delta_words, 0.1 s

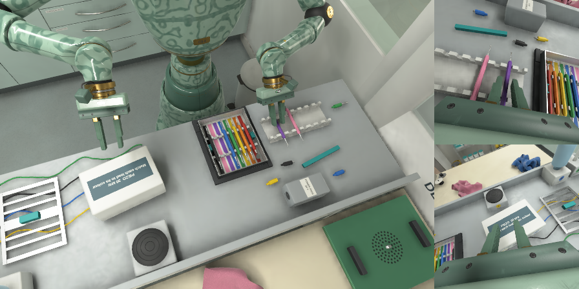R -225 682 320, 13 67 -73, -99 0 -17, 30. L 252 843 494, 23 73 -64, -94 0 -34, 19. Base. Camera 1760, 5 90 43, 100 -6 0

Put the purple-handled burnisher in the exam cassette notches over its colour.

R right 0 tipaway 0 L left 1 close 19
